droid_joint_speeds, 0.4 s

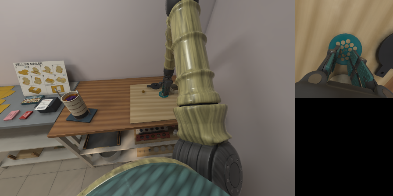R joints 136 30 -36 101 14 -29 64, 547 -715 30, 0 1 -100, 86 -52 0, 31. Torso joints 673. Base. Head -44 43. Camera 110 -59 677, 53 -51 -68, -69 -72 0

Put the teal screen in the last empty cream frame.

[0.00, 0.00, 0.00, 0.00, 0.00, 0.00, 0.00, 0.99, 0.000, 0.000, 0.000, 0.000, 0.00, 0.00]
